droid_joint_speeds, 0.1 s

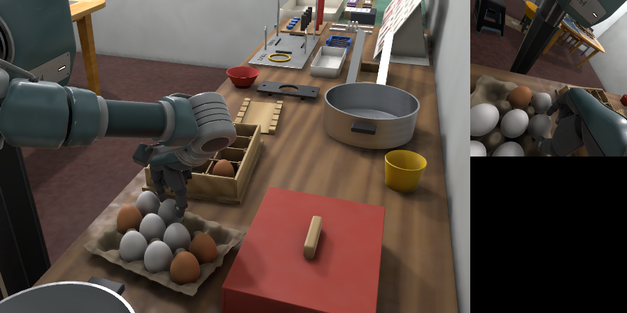R joints 100 43 -114 99 -48 77 77, 423 -109 61, 1 0 -100, -84 55 -1, 25, tips 15 19 124, 15 75 126, 7 43 74, -10 40 65, -21 39 59. Torso joints 661. Base. Camera 751 -740 566, -27 82 -50, 95 31 0

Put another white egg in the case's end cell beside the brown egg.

[-0.02, 0.00, 0.00, -0.02, -0.01, 0.00, -0.02, 0.73, 0.000, 0.000, 0.000, 0.000, 0.000, 0.000, 0.000, 0.000, 0.000, 0.000, 0.000, 0.000, 0.000, 0.000, 0.000, 0.000, 0.000, 0.000, 0.00]
